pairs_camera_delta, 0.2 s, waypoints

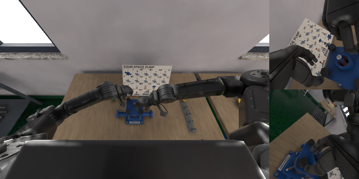R 43 118 539, 0 54 84, -100 -7 4, 35, tips 13 16 105, 20 63 105, 6 63 105, -8 34 56, -18 33 50. L -45 46 584, 0 54 84, -64 65 -41, 37, tips 13 -14 104, 20 -63 105, 5 -64 106, -8 -34 55, -18 -33 50. Base. Head 0 57. Camera 1590, 0 -54 -84

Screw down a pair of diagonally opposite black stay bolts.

R: position x=+0 y=+1 z=+2 rotation rx=+0.0 ry=-0.8 rz=-1.3 thumb thumb_x=+0 thumb_y=+0 thumb_z=+0 index index_x=+0 index_y=-1 index_z=+0 middle middle_x=+0 middle_y=-1 middle_z=+0 ring ring_x=+0 ring_y=+0 ring_z=-1 little little_x=+0 little_y=+0 little_z=+0 | L: position x=-1 y=+2 z=+4 grip=-1 thumb thumb_x=+0 thumb_y=+0 thumb_z=+0 index index_x=+0 index_y=+1 index_z=+0 middle middle_x=+0 middle_y=+0 middle_z=-1 ring ring_x=+0 ring_y=+0 ring_z=+1 little little_x=+0 little_y=+0 little_z=+0 | base forward=+1 left=+0 turn_left=+0.0
